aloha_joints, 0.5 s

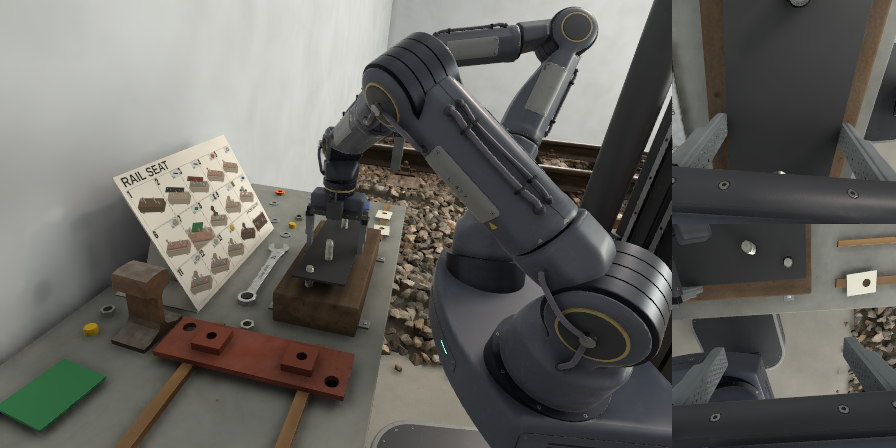R joints -11 -21 -14 120 -26 80 10, 253 -323 285, 0 0 -100, -15 -99 0, 110. L joints -37 64 22 78 -36 63 -26, 379 -189 113, 0 0 -100, -99 16 0, 103. Torso joints 442. Base. Camera 368 584 514, 2 -91 -42, -100 -5 8
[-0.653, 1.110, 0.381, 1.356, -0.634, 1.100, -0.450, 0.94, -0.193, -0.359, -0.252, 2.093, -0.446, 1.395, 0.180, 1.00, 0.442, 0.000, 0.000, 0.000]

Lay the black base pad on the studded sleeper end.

[-0.649, 1.160, 0.357, 1.371, -0.657, 1.033, -0.435, 0.85, -0.193, -0.359, -0.253, 2.093, -0.446, 1.395, 0.180, 1.00, 0.442, 0.000, 0.000, 0.000]
